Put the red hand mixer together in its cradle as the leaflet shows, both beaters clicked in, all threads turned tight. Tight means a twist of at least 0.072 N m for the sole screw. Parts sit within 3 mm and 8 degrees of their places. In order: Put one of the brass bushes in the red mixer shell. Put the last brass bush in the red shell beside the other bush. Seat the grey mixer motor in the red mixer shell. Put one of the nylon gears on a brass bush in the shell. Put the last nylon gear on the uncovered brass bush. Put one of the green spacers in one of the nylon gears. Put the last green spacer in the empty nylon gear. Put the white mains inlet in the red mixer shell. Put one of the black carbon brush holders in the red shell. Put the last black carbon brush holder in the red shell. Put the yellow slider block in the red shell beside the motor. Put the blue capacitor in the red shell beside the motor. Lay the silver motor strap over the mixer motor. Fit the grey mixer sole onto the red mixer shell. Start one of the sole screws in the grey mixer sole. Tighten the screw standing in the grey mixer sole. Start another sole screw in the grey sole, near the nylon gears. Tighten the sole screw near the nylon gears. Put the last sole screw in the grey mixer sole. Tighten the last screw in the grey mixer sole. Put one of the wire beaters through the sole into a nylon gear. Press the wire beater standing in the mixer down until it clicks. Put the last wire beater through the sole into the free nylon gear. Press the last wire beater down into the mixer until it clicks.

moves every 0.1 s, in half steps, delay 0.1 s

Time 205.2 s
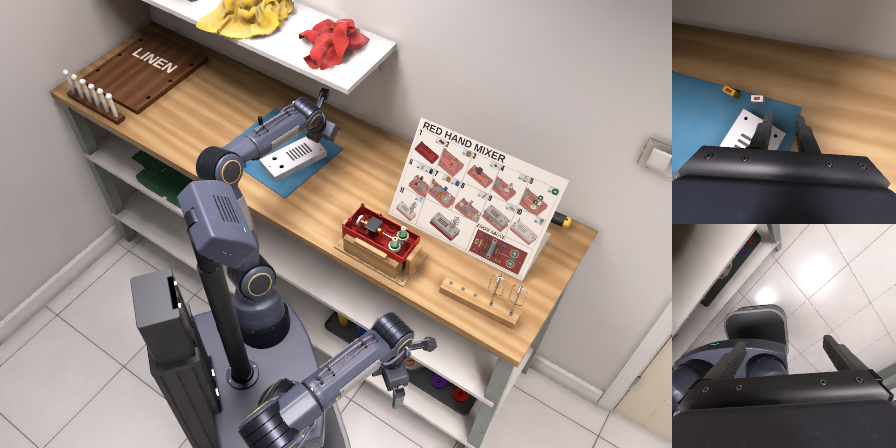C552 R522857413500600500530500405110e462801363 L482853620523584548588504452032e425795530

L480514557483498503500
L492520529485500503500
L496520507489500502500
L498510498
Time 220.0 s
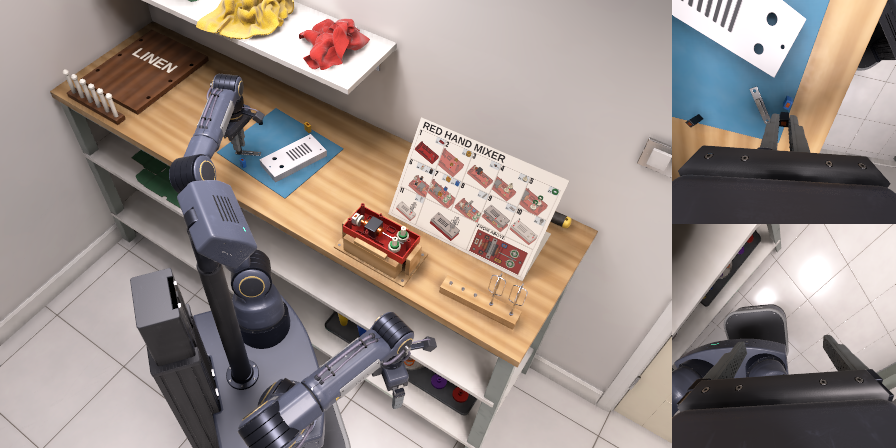C552 R522857414500600500530500405110e462801364 L422848599500600501457501410013e404798523

L589448432500462500500
L594452431500460498500
L596458432498456498500
L598462430498454500500
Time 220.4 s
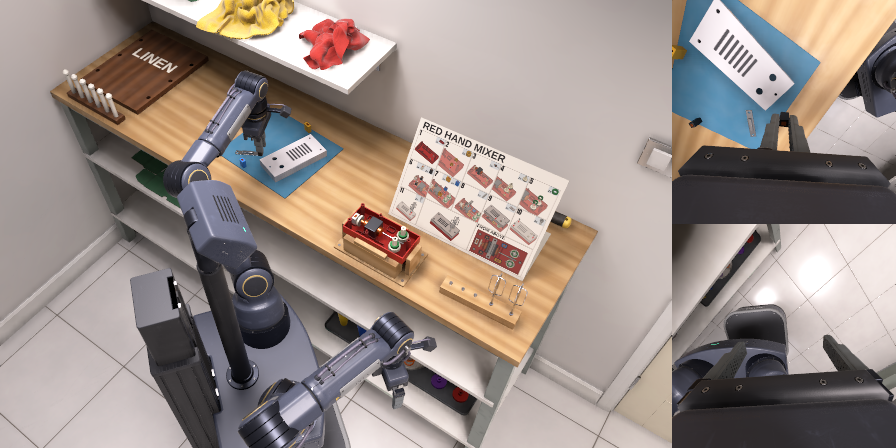C552 R522857413500600500530500405110e462801364 L442837584500600501485501401013e402798520

L598468430498452500500
L600470429498450498500
L598472430498452498500
L600474429498450498500
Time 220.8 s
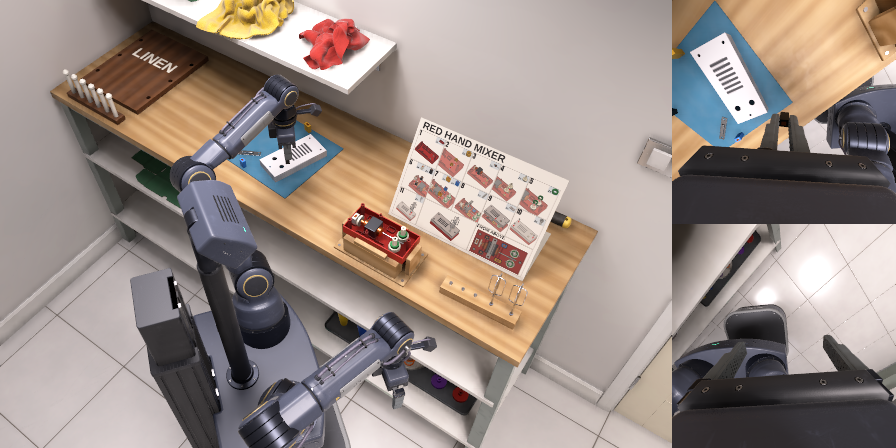C552 R522857413500600500530500405110e462801364 L464831569500600501522501402013e406796522

L598478430498452500500
L600480431498454500500
L603482427500454498500
L601486427500456498500
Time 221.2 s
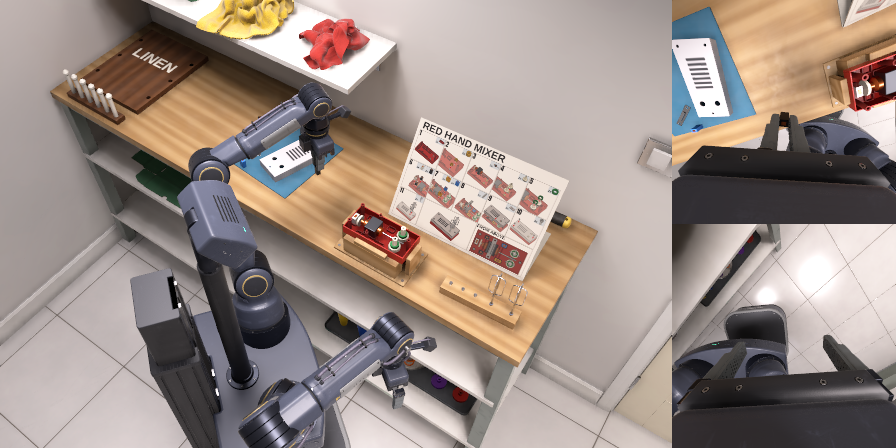C552 R522857413500600500530500405110e462801364 L486826554500600501554501416013e418795527

L598492428500460498500
L597498432498462498500
L593506435498468498500
L581516443500474500500
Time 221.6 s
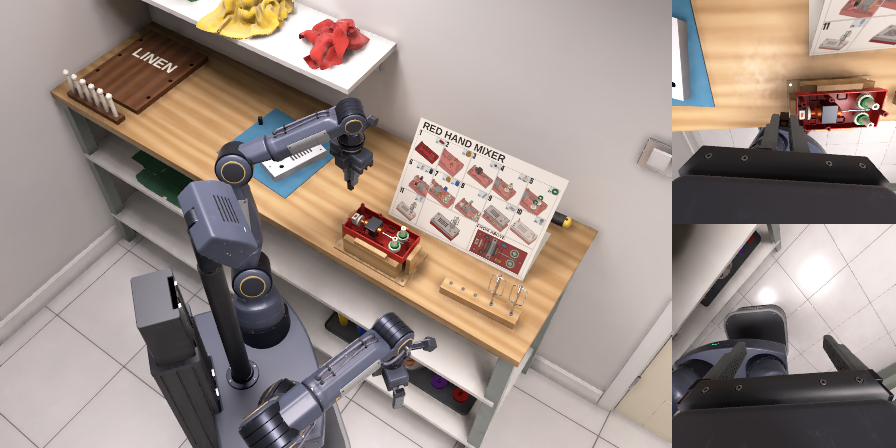C552 R522857413500600500530500405110e462801363 L507826539500600500575500434013e434795531

L555532458500482500500
L529542477498490498500
L510542490498494498500
L500536498
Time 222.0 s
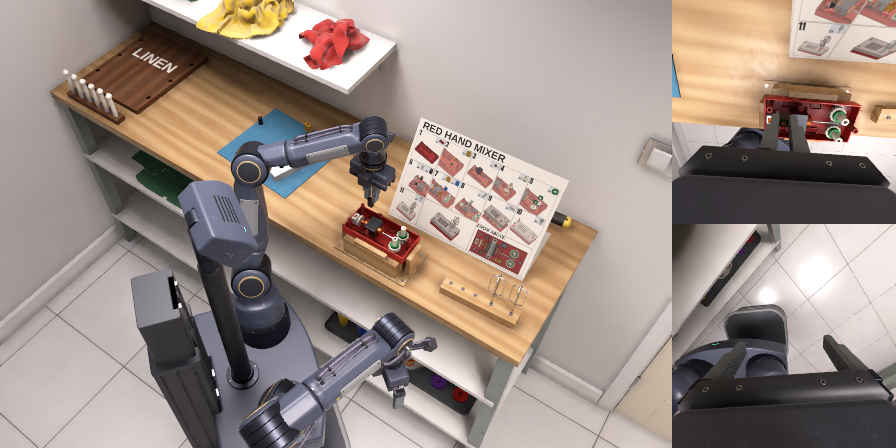C552 R522857413500600500530500405110e462801363 L516834532500600500581500442013e440795531

L498534502
L498532502
L498534500
L498530500
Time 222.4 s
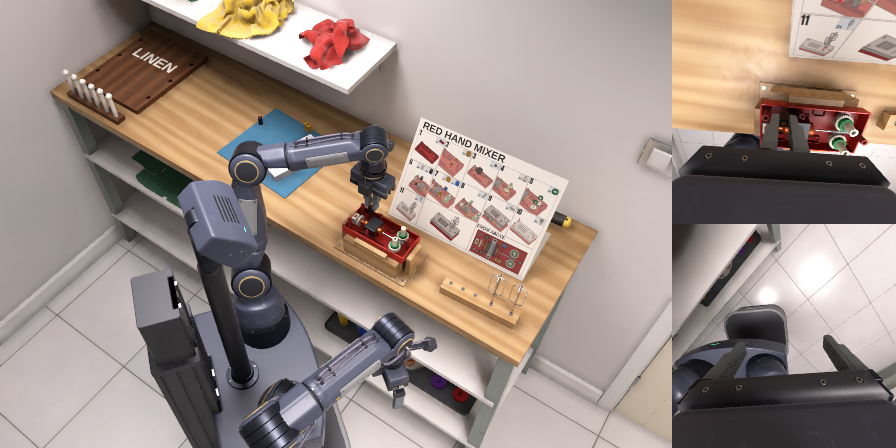C552 R522857413500600500530500405110e462801364 L516842532500600500582500442013e438795531

L498518500
hold
hold
hold
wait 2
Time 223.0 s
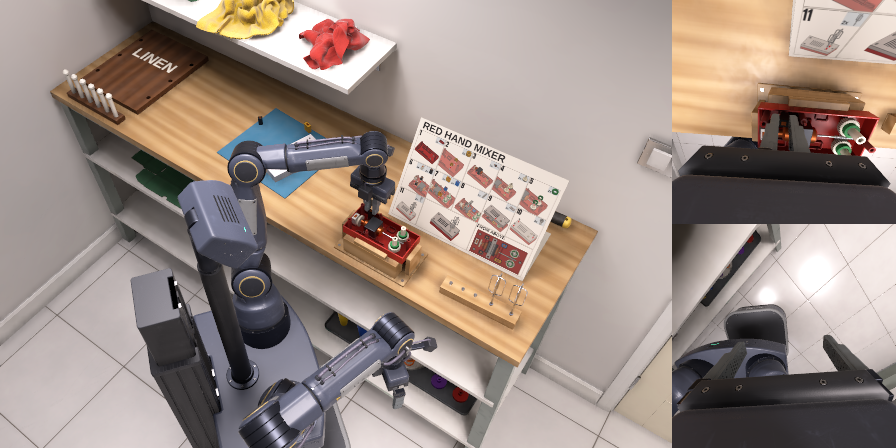C552 R522857413500600500530500405110e462801364 L516844532500600500582500442013e438795531

L496498501
hold
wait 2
L500500500502500500500
L500502500504502503500
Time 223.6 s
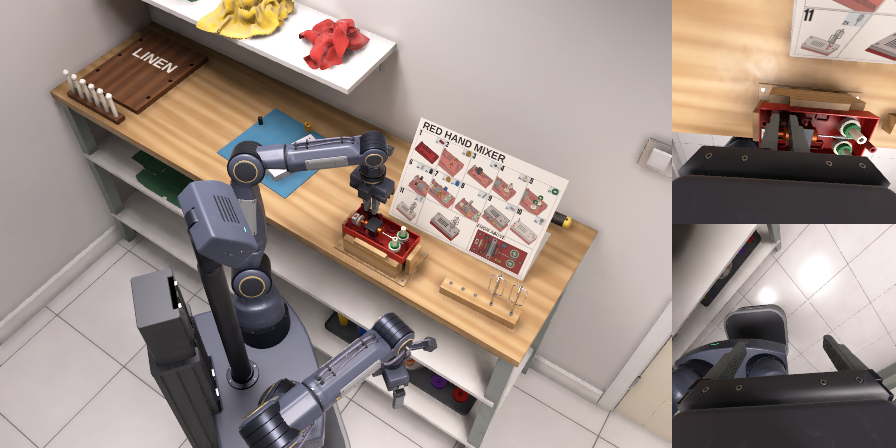C552 R522857413500600500530500405110e462801364 L516844533500600501582500442013e438795531

L500502498503502505500
L500502498
L498502500
L498504502
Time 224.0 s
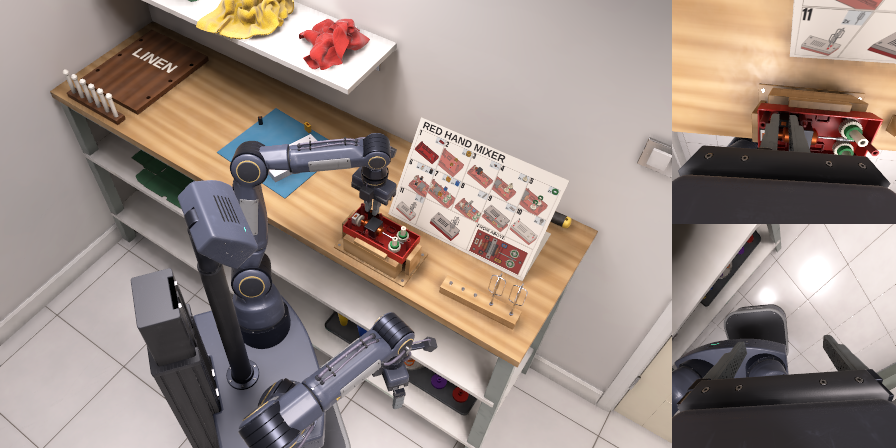C552 R522857413500600500530500405110e462801364 L516845532498600502581503441013e440795531

L498506502
L498508500
L498506500
L498504500
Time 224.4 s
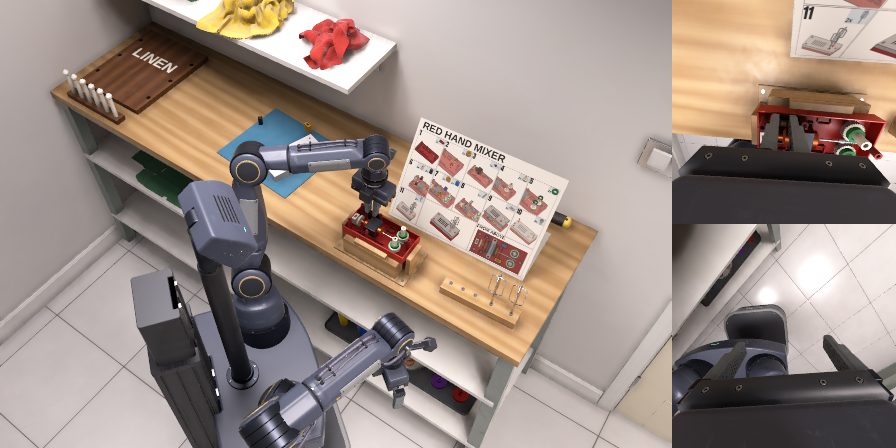C552 R522857413500600500530500405110e462801364 L516847533498600502581503441013e439795531

L498502500
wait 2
L498498500500500500510
L498498500500500500505
hold
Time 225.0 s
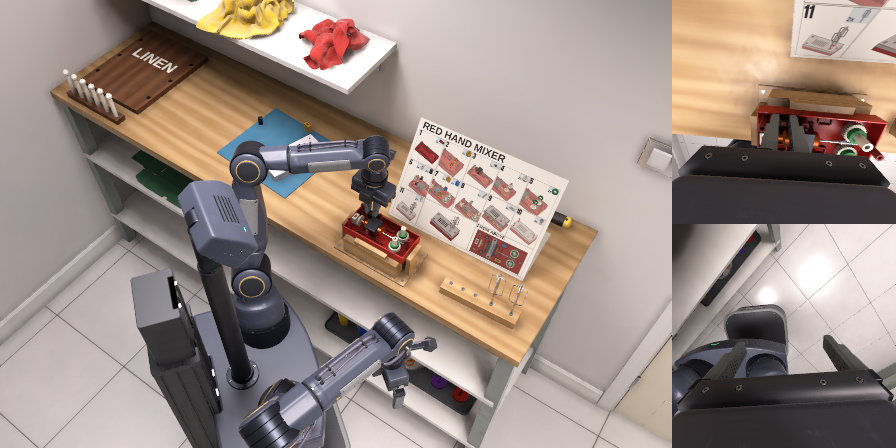C552 R522857413500600500530500405110e462801364 L516847533498600502581503442013e439795531

L498500500
hold
hold
L498490500
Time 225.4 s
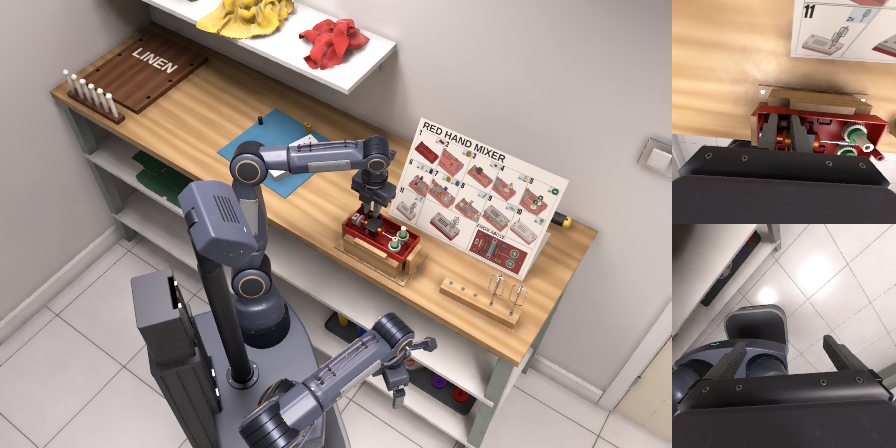C552 R522857413500600500530500405110e462801364 L516847533498600502581503442018e439795531

L498474500
L498464500
L498464500
L493468503502500500500
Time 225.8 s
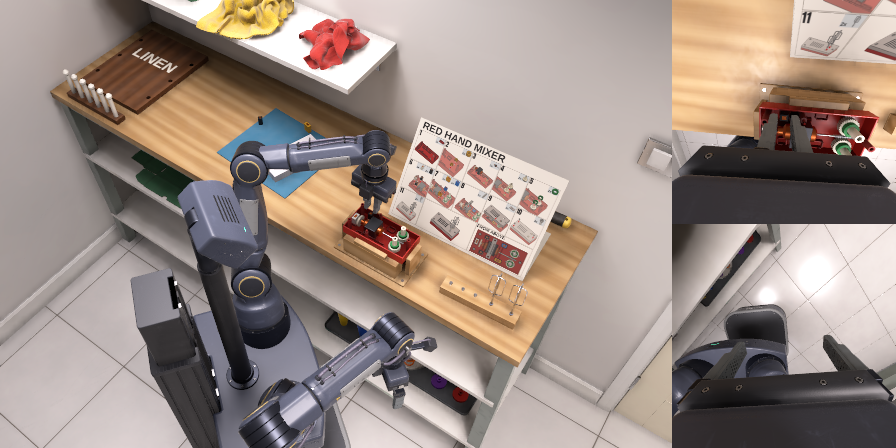C552 R522857413500600500530500405110e462801364 L516841533498600502581503441018e440795531

L488472508
L478480518
L462490535502498500500
L446502554
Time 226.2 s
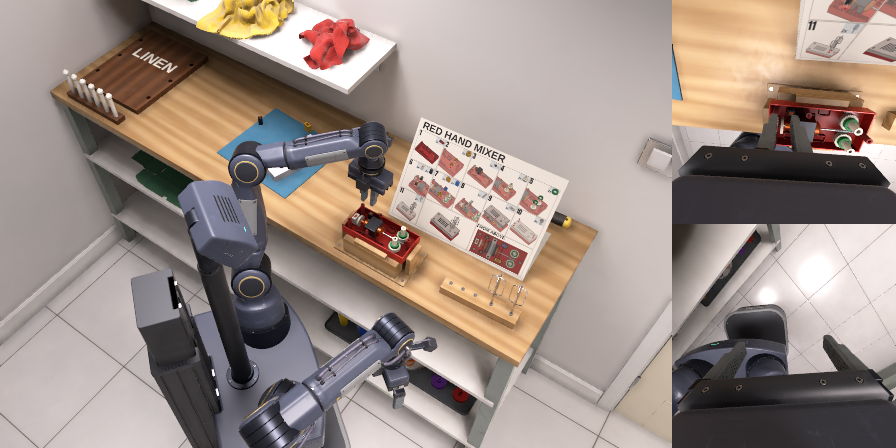C552 R522857413500600500530500405110e462801364 L511837537497600503581504442018e436795531

L435512570504496501500
L428516581506490499500
L423520588507486497500
L424522593507484495504
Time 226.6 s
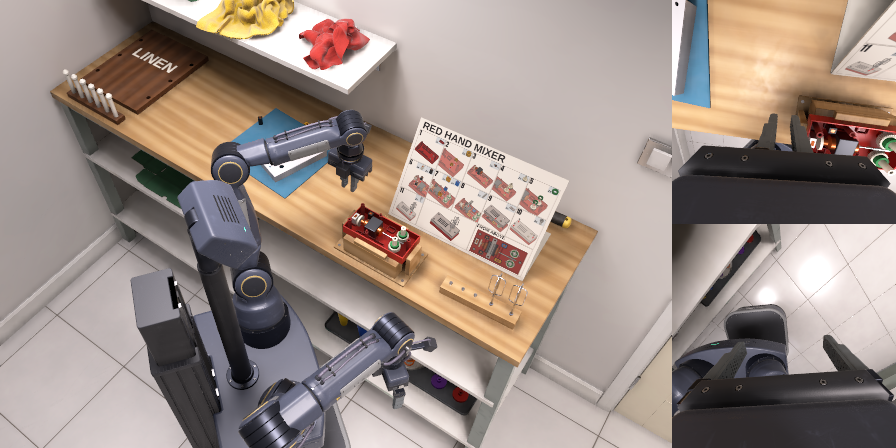C552 R522857413500600500530500405110e462801364 L496841554498600507585505448018e424795529

L428520592509482496500
L430518592511478496505
L428518595511476494500
L430518594513476495500
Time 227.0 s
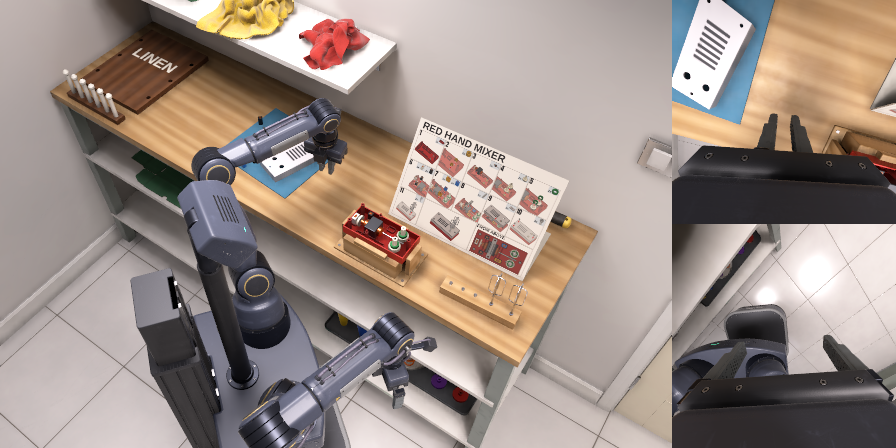C552 R522857413500600500530500405110e462801364 L481845575500599513592505462023e415795525

L432516592513474495500
L431514596513472495500
L432514594513474495500
L432514594515474495500
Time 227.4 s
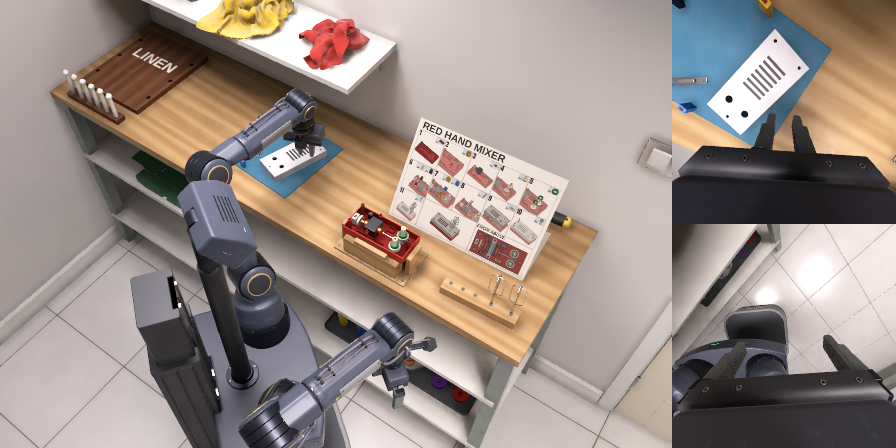C552 R522857413500600500530500405110e462801364 L466849596501597523598503481023e415794523

L429512596515474495500
L429512596513476495500
L429514596513478497500
L430514592511480498500
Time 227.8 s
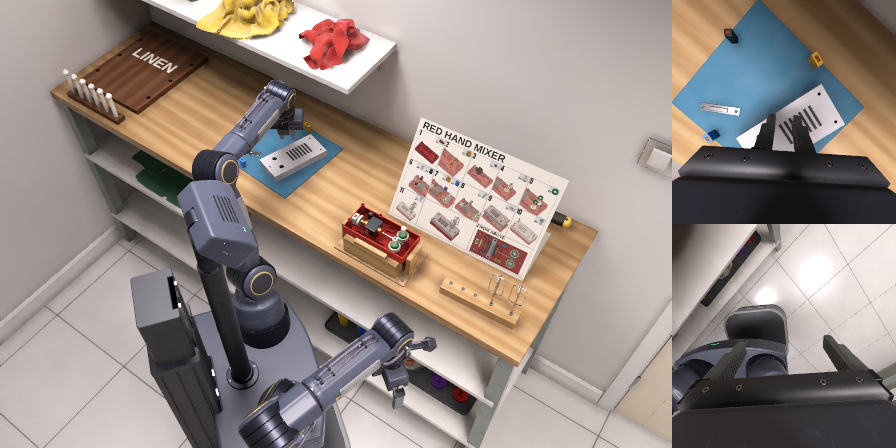C552 R522857414500600500530500405110e462801363 L451852617499595532600501500023e420794526

L428514594509482498500
L429514588505488497500
L428518583502490498500
L437518571496494499500
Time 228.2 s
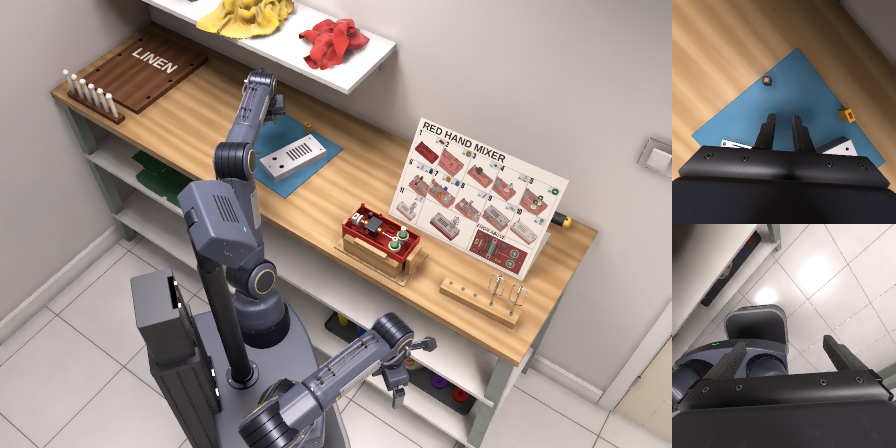C552 R522857414500600500530500405110e462801363 L435856637497594535599499511023e432798538

L451516551488498500500
L470514529486500499500
L485514511488500500500
L496510499
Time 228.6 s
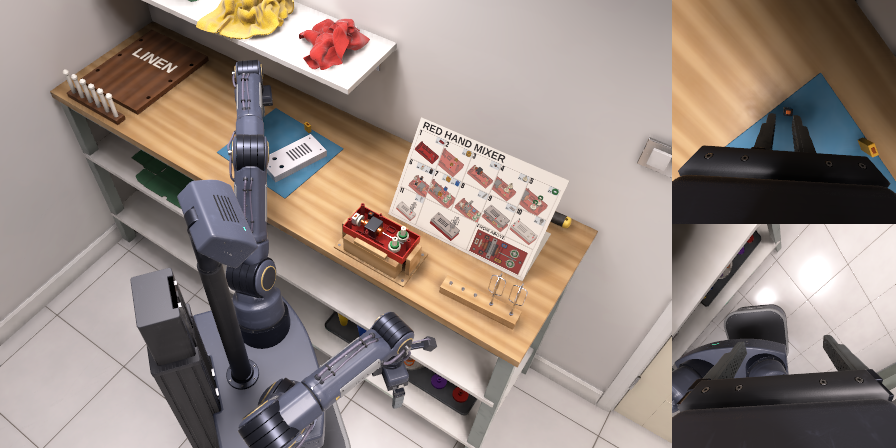C552 R522857414500600500530500405110e462801363 L427859644497597526599500512023e437806552

L500504498498500500500
hold
hold
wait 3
L501498496
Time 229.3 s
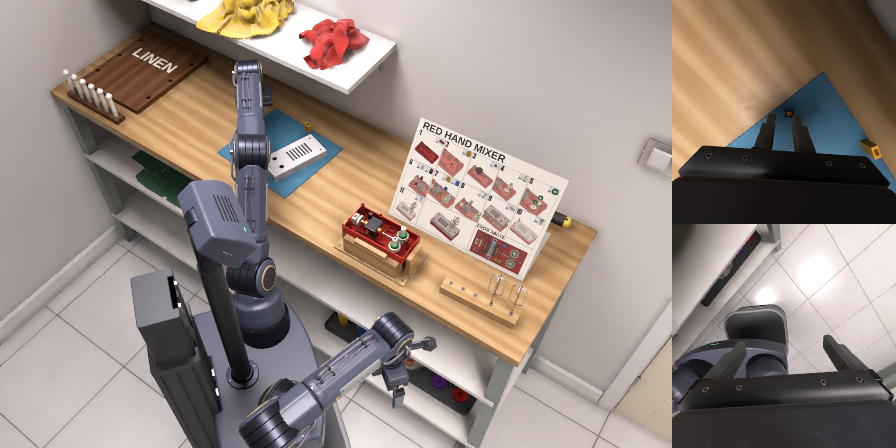C552 R522857414500600500530500405110e462801364 L427860644497597525599500512023e437807552

hold
hold
hold
L504500503496502499500
L507502507492504500500
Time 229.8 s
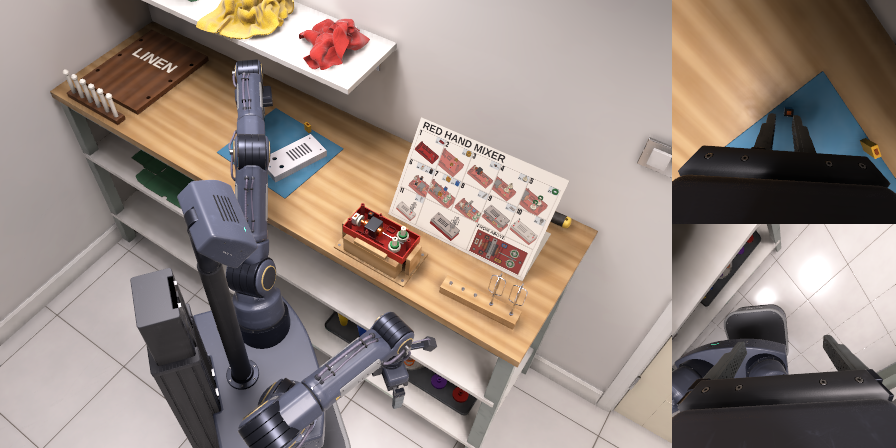C552 R522857414500600500530500405110e462801364 L428860644497597524599500512023e437807553

L507506507488504500500
L505506505484504499500
L502508502482502498500
L500510500480502498500
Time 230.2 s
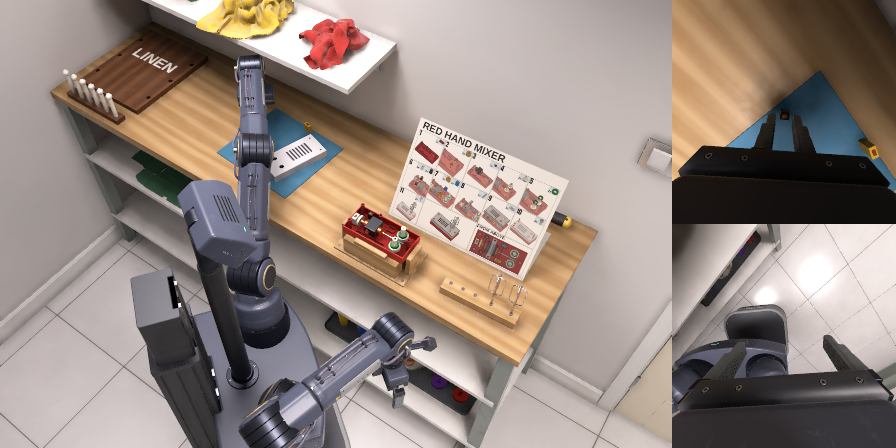C552 R522857414500600500530500405110e462801364 L429861646498599516600500509023e438813559

L498508498480500498500
L498508498482500498500
L498504498490500498500
hold
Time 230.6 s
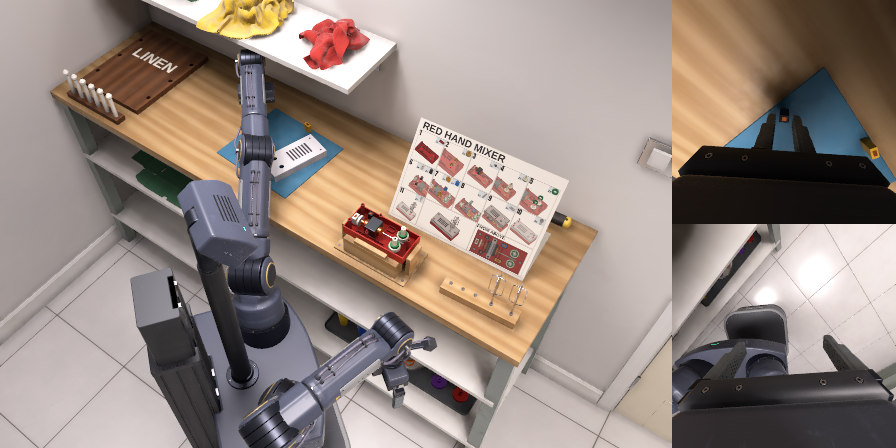C552 R522857414500600500530500405110e462801363 L429864646499600500600501508023e435826571

hold
L501498496500500500487
hold
hold
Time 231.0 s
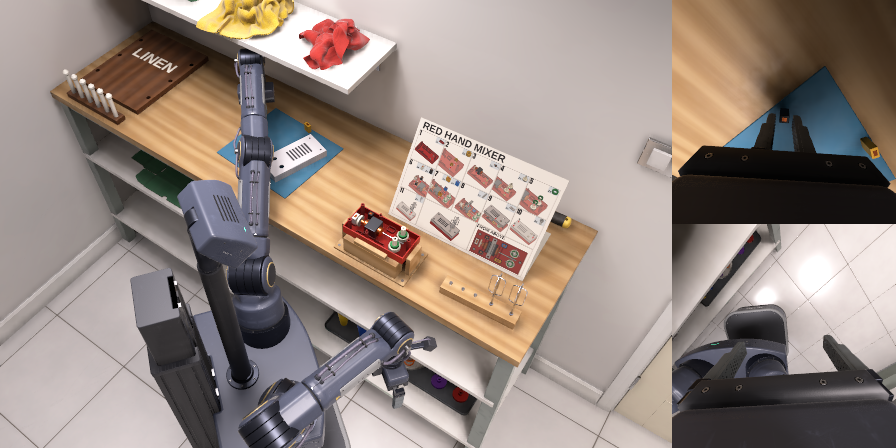C552 R522857414500600500530500405110e462801364 L429864646500600500600500508023e435826571

hold
L498498500500500500495
hold
L498498498
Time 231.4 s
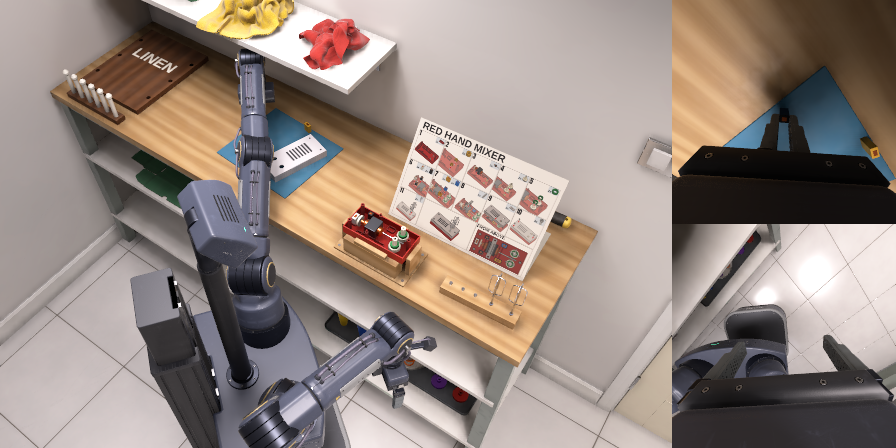C552 R522857414500600500530500405110e462801364 L429864646500600500600500508013e435827571

hold
hold
hold
L500488498505500497500
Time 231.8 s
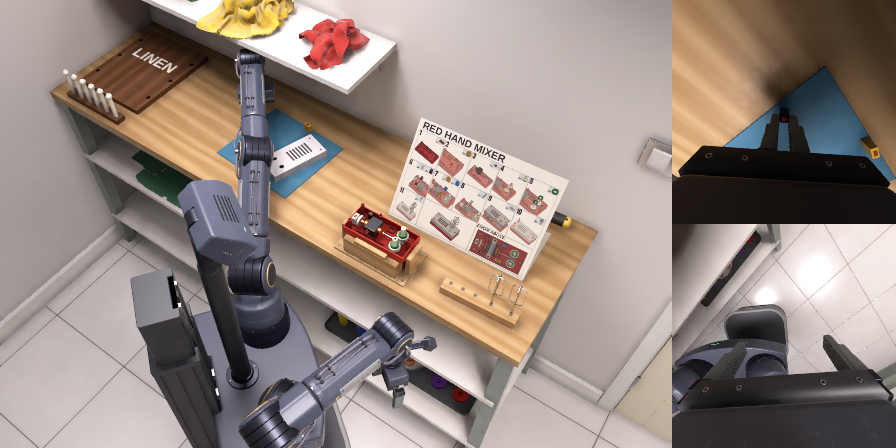C552 R522857414500600500530500405110e462801364 L429864646500600500600500508013e435827571

L502480500510500490500
L508478500520500480500
L515480497528500471500
L529478479533500468500
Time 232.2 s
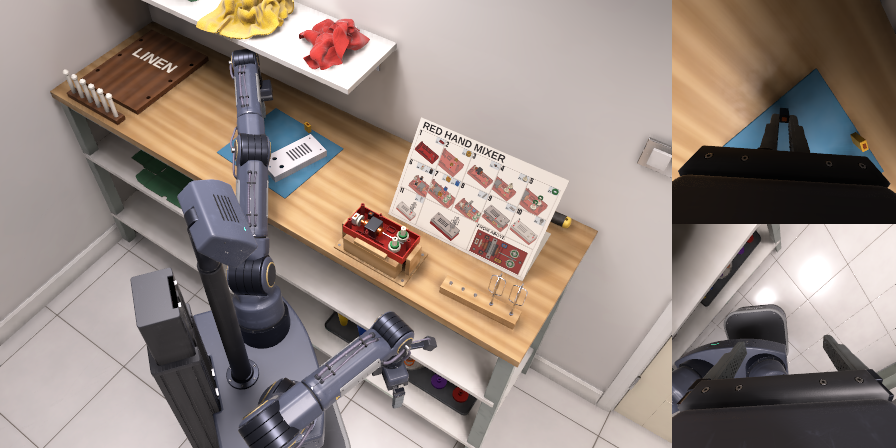C552 R522857414500600500530500405110e462801364 L431860646514598514599485507013e434815562

L539480459530502471500
L551480431520504484500
L558482408509506496500
L560482398504510503500
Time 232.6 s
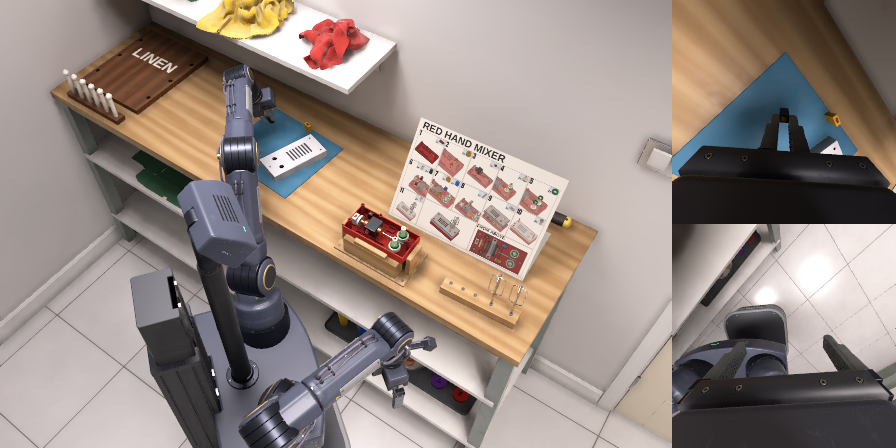C552 R522857414500600500530500405110e462801364 L442856633527592529596471501013e429798538

L556480397502514502500
L553478399502514502500
L554476397501516504500
L552474396498518508500
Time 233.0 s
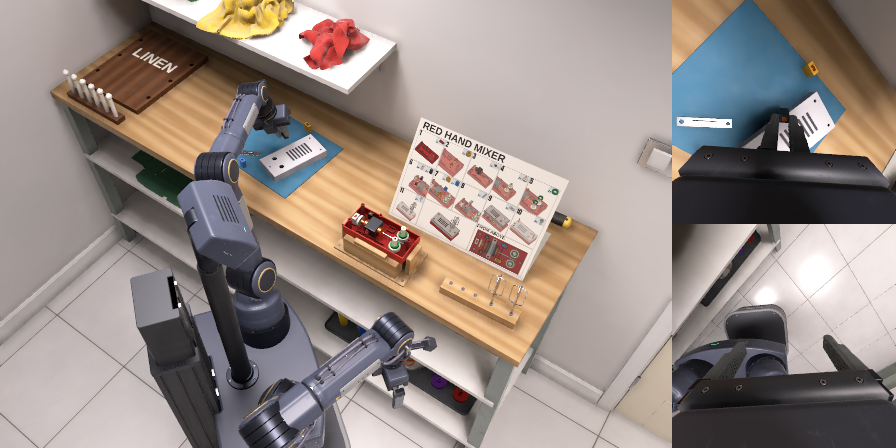C552 R522857414500600500530500405110e462801364 L454851610528592528596474490013e416793519

L549474398495520513500
L550472396493520515500
L550470394492520517500
L547468397491522516500
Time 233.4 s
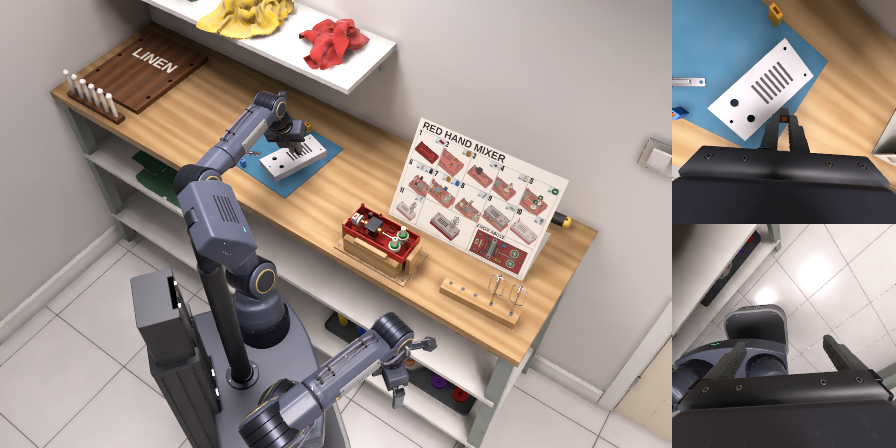C552 R522857413500600500530500405110e462801364 L465845588521595521596484476013e409794511

L547468397489522516500
L550466396489522516500
L549466398489522516500
L549464398487522516500
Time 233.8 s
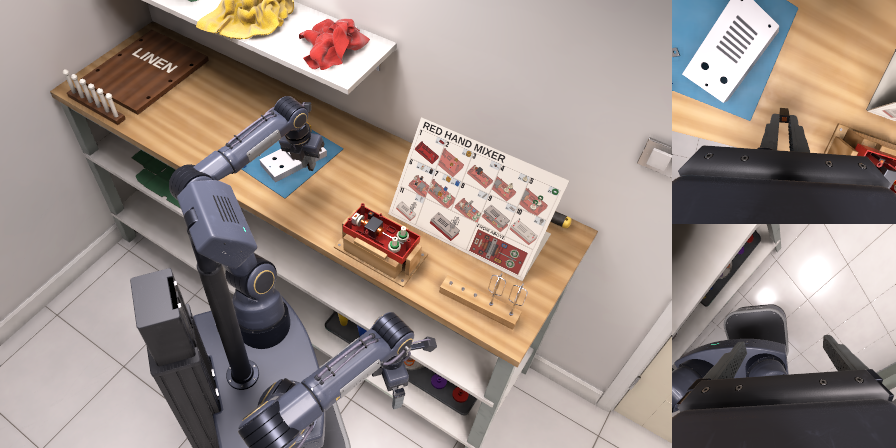C552 R522857413500600500530500405110e462801364 L474839568513598513593493463013e407794511

L551464400485520513500
L554462397485518513500
L554462397485518513500
L555464401485516511500
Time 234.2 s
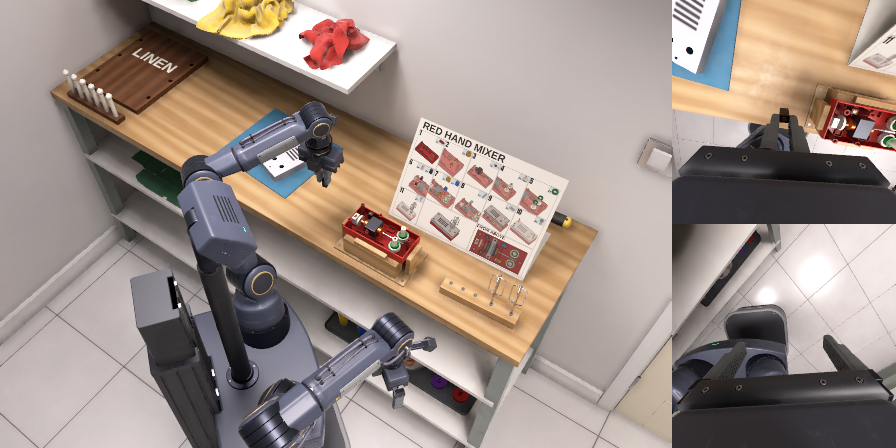C552 R522857413500600500530500405110e462801364 L486830543503600502586499449013e413794521

L556468403487512512500
L549478422490508508500
L538488442493506505500
L534492452493504505500
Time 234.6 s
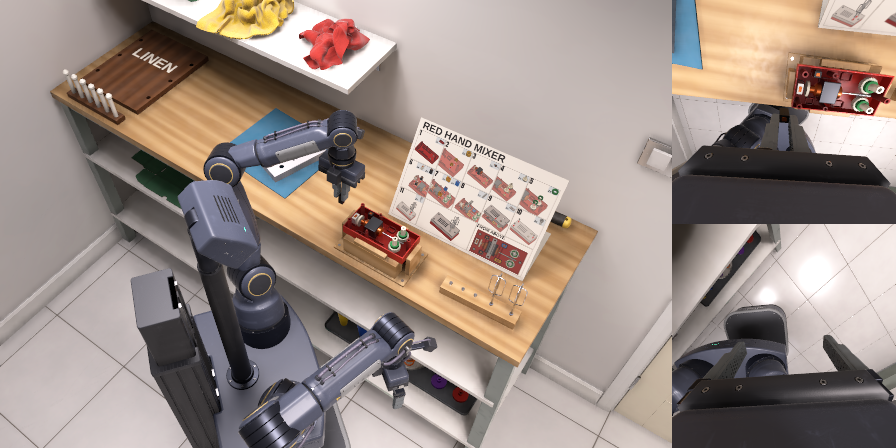C552 R522857413500600500530500405110e462801363 L497825526496600496582501443013e427795531

L537504459
L537526467500502498500e530502502
L529542477506500493500
L517548489508500491500
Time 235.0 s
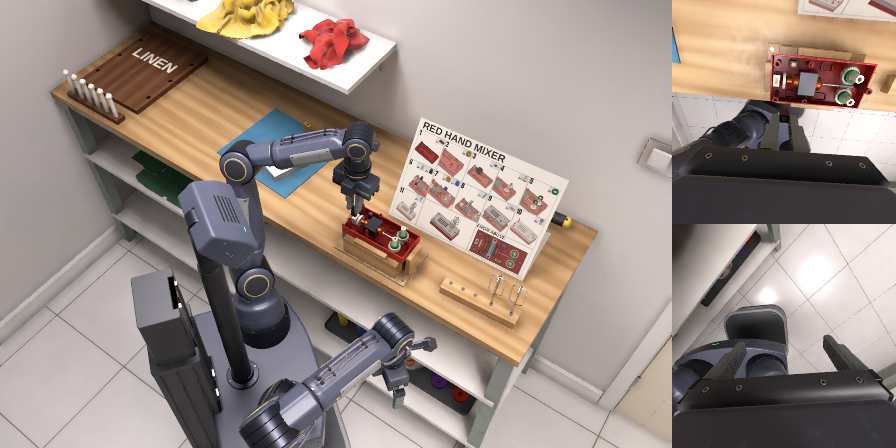C552 R522857413500600500530500405110e462801364 L505830518496600496582501442013e434796532

L506544499507500493500
L502534502505500495500
L500528502
L498528500
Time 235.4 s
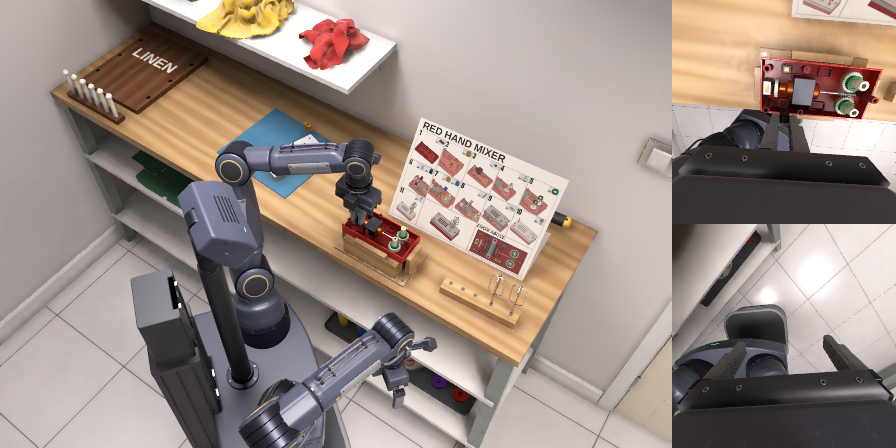C552 R522857413500600500530500405110e462801364 L506838518500600500582500442013e431795531

L498530500
L498530502
L498522502
L498508500
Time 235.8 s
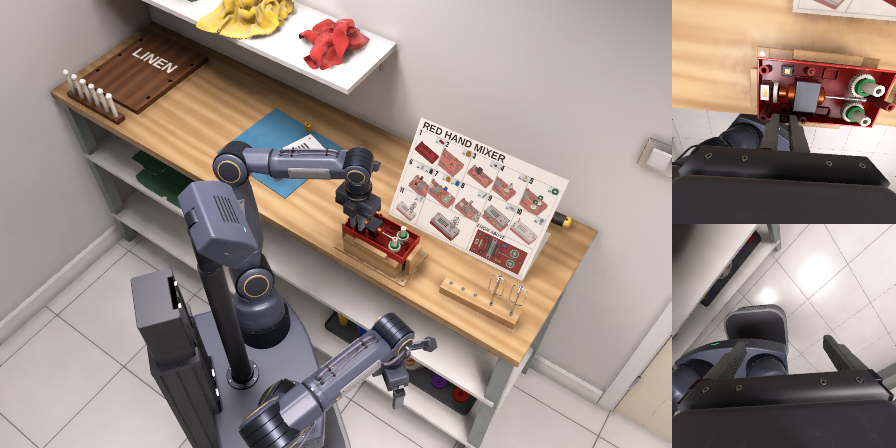C552 R522857413500600500530500405110e462801364 L506844518500600500582500442013e430795531

hold
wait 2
L498500500
L498502500
L498504500
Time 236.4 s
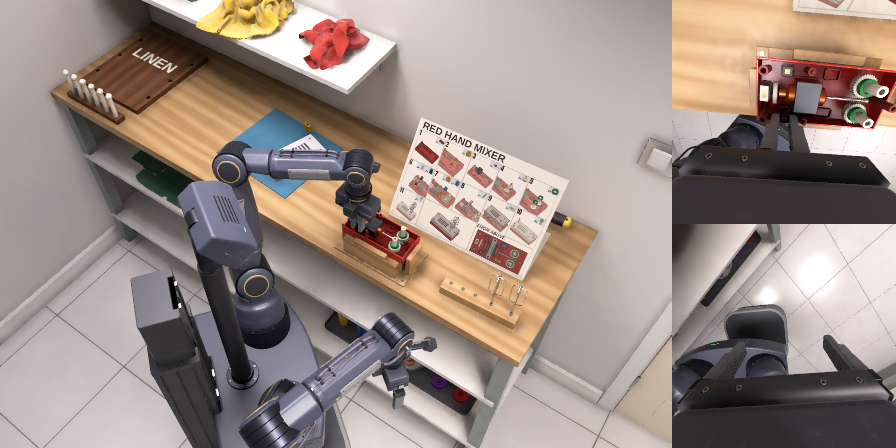C552 R522857413500600500530500405110e462801364 L506845518500600500582500442013e429795531

L498504500
L498504500
L498504500
L498506500
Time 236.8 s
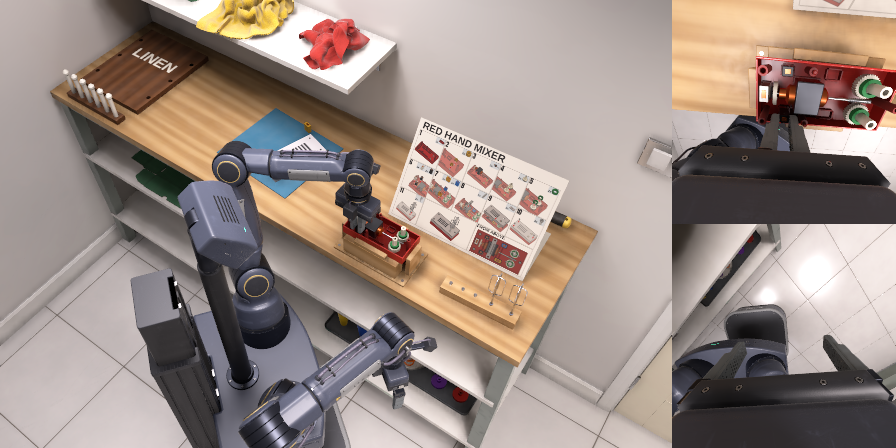C552 R522857413500600500530500405110e462801364 L506846518500600500582500442013e429795531

L498506500
L498506500500502500500
hold
hold
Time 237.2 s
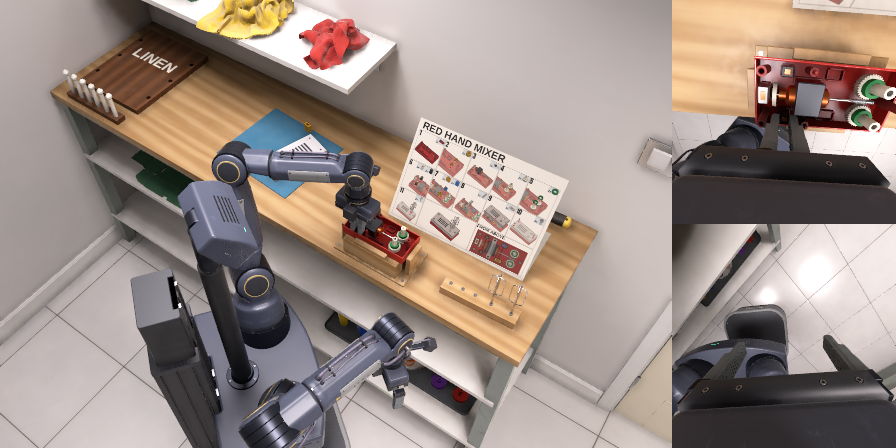C552 R522857413500600500530500405110e462801364 L506848518500600500581500441013e429795531

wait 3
L498500500
hold
hold
L498500502500500500510
L498500502500500500505
hold
L498500500
hold
hold
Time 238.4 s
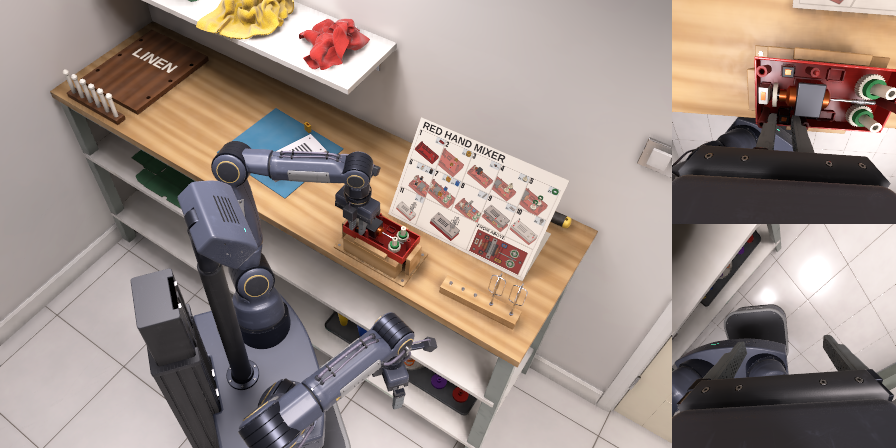C552 R522857413500600500530500405110e462801364 L506848518500600500581500441018e429795531

L498496500
L498480500
L498462500
L497446505500500498500
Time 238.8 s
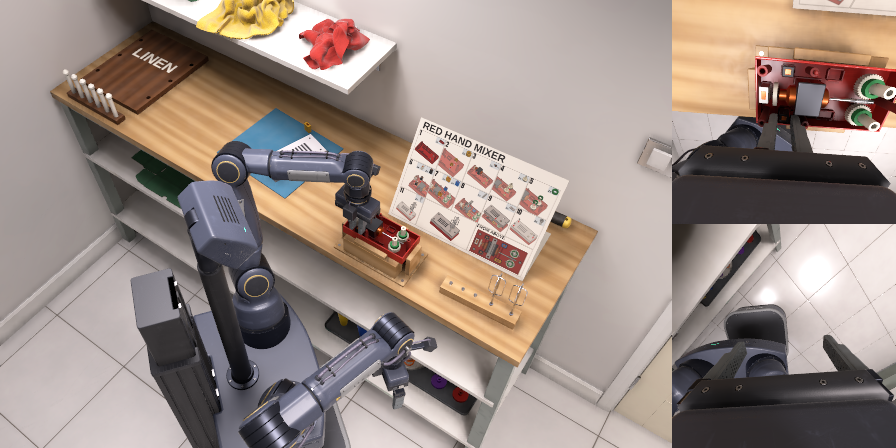C552 R522857413500600500530500405110e462801364 L506845518500600500581500442018e429795531

L497440516499500496500
L490460541499500494500
L480486567504502493503
L470512588506504491500
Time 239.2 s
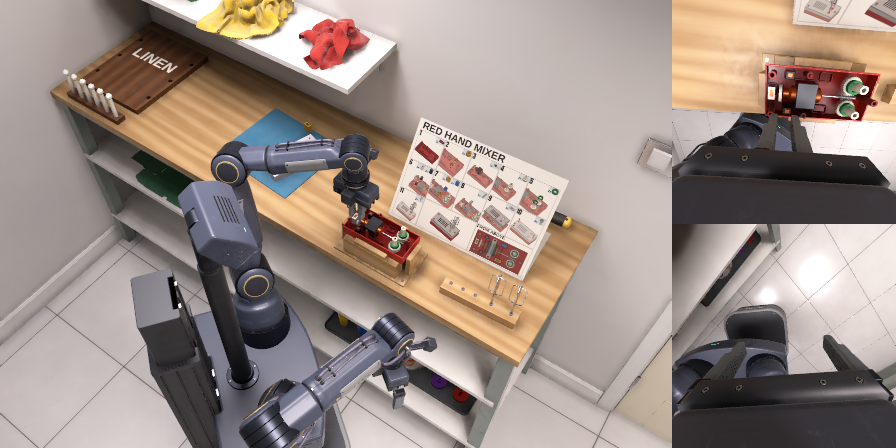C552 R522857413500600500530500405110e462801364 L505835525504600500581497441018e425795530

L463532601510506490508
L460542604515506489500
L458544604517508487514
L456544605517510487500
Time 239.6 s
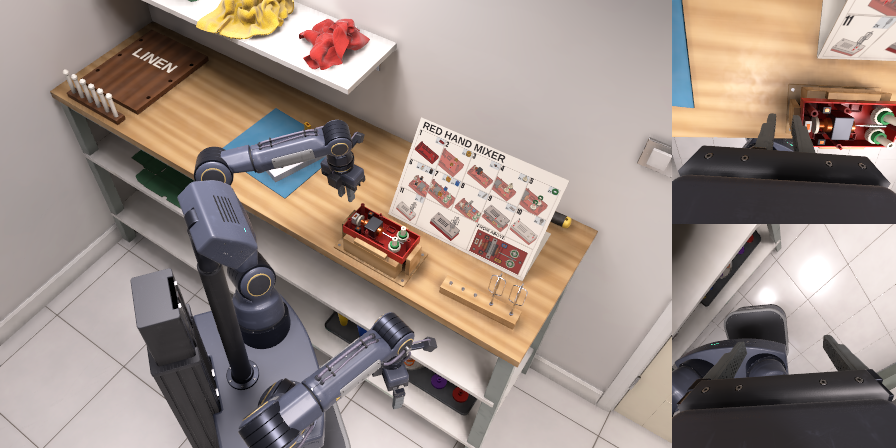C552 R522857413500600500530500405110e462801364 L497842547512599507578495437032e414795522

L456542605519510486500
L456538605522510484500
L455536609524510484500
L460530608524512484500
